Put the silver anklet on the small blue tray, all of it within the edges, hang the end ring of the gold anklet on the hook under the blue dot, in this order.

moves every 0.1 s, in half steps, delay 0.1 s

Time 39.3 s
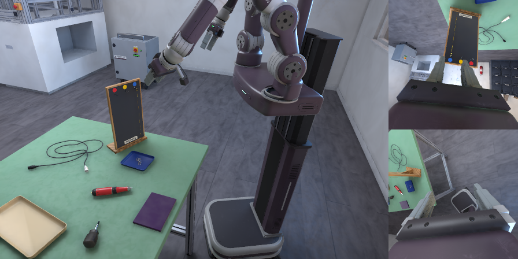C532 R516583593458590489538528588094e562482555 L460588476449572547432500427040e536495452

hold
hold
L500498502
hold
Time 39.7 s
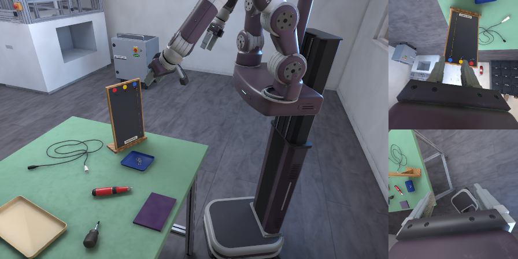C532 R516583593458590489538528588094e562482555 L460587477449572547432500427040e536495452

hold
hold
hold
hold
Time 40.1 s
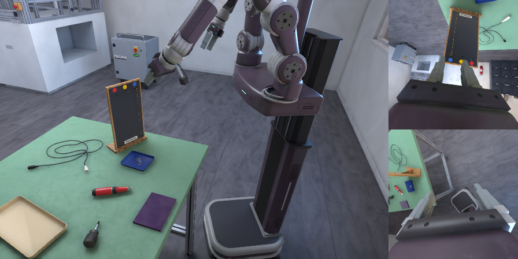C532 R516583593458590489538528588094e562482555 L460587477449572547432500427040e536495452

hold
hold
hold
hold
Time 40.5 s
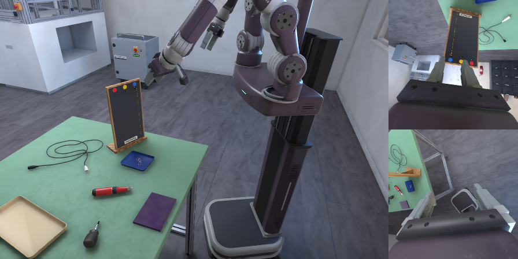C532 R516583593458590489538528588094e562482555 L460587477449572547432500427040e536495452

hold
hold
hold
hold
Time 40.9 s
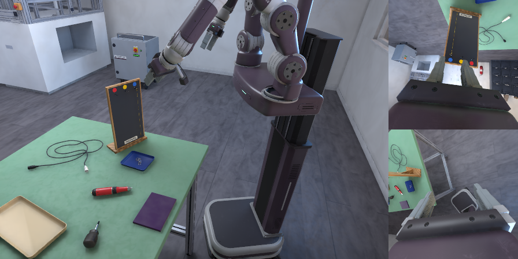C532 R516583593458590489538528588094e562482555 L460587477449572547432500427040e536495452

done
